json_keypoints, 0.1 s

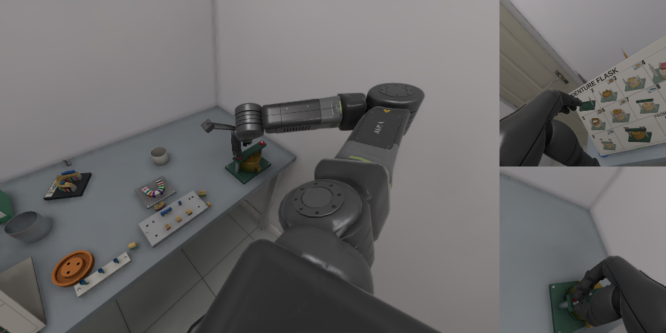R 337 -495 875, 1 0 -100, 60 -80 0, 4, tips 11 35 124, 22 47 122, 7 61 126, -10 43 56, -22 42 51. L 396 363 1065, 34 0 -94, -94 0 -34, 96, tips 15 12 123, 21 -106 124, 4 -106 125, -13 -107 122, -28 -104 102. Base. Head -60 43. Camera 80 -71 1319, 30 -63 -71, -86 -50 9
{"right": {"points": [336.3, -495.1, 995.4, 330.1, -484.9, 875.3, 344.5, -504.1, 875.4], "thumb": [10.8, 35.3, 123.6], "index": [22.0, 47.3, 122.2], "middle": [7.0, 61.3, 126.5], "ring": [-10.2, 42.5, 56.2], "little": [-21.9, 41.8, 50.8]}, "left": {"points": [354.7, 362.7, 1177.7, 341.6, 362.7, 1045.1, 450.5, 363.0, 1085.0], "thumb": [15.0, 12.0, 123.1], "index": [21.1, -105.6, 124.2], "middle": [4.0, -106.2, 125.3], "ring": [-12.6, -106.9, 121.5], "little": [-28.1, -104.4, 102.2]}, "base": [0.0, 0.0, 0.000], "head": [-1.043, 0.749]}

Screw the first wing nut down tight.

{"right": {"points": [338.1, -496.5, 993.9, 333.3, -487.9, 873.9, 343.3, -505.3, 873.9], "thumb": [24.3, 53.2, 117.1], "index": [22.8, 52.1, 124.0], "middle": [5.1, 45.2, 118.9], "ring": [-10.7, 42.1, 55.8], "little": [-21.3, 41.1, 51.1]}, "left": {"points": [355.3, 362.1, 1177.7, 342.1, 362.2, 1045.1, 451.0, 362.4, 1085.0]}, "base": [0.1, -0.1, 0.000]}
